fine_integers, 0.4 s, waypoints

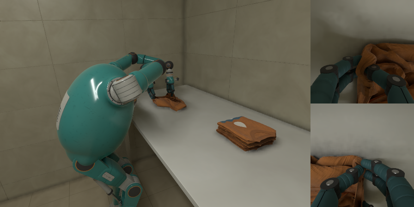R 412 276 44, 25 3 -97, 0 100 3, 0, tips 0 -5 147, 12 6 147, -12 8 148. L 571 270 40, 0 -13 -99, -1 -99 13, 0, tips 0 7 146, 12 -6 147, -12 -5 147. Base. Camera -102 -993 490, 36 87 -34, 91 -40 -5
41200,27583,4404,55,28935,381,0,0,-476,14665,1151,563,14700,-1151,804,14806,57105,27033,3996,30081,-96,-41,0,0,655,14643,1152,-598,14737,-1151,-548,14705,0,0,0

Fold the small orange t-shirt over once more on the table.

40226,27354,4604,61,28883,243,0,0,326,14365,1152,40,14478,-1151,-8,14490,57072,26994,4046,30086,-99,168,0,0,-2109,12934,1152,1579,13598,-1152,1515,13545,-45,0,1
